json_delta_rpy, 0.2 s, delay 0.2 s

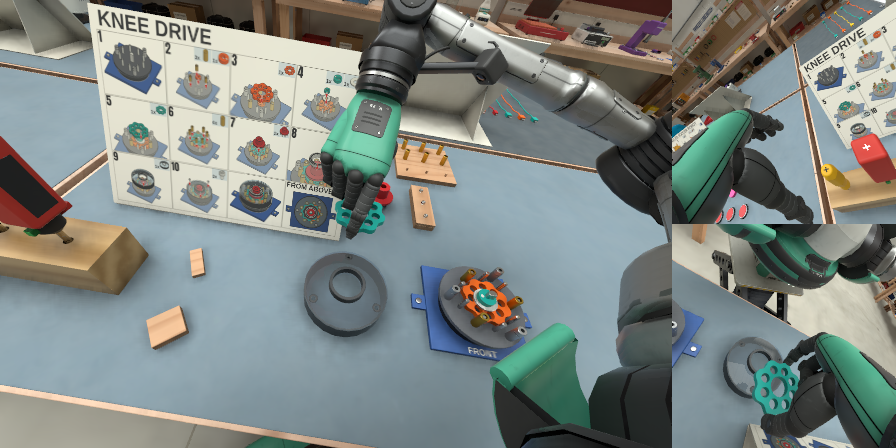R 382 -194 931, -1 -1 -100, -72 70 0, 46, tips 15 5 124, 15 87 125, 6 45 63, -10 42 56, -22 42 51. L 531 256 1113, 17 -6 -98, -92 34 -18, 96, tips 15 12 123, 21 -106 124, 4 -106 125, -13 -107 122, -28 -104 102. Base. Head -26 35. Camera 196 -38 1167, 55 -36 -75, -42 -90 12

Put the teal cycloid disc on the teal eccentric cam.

{"right": {"grip": 0.32}, "base": {"forward": -35.8, "left": -34.4, "turn_left": 2.1}}
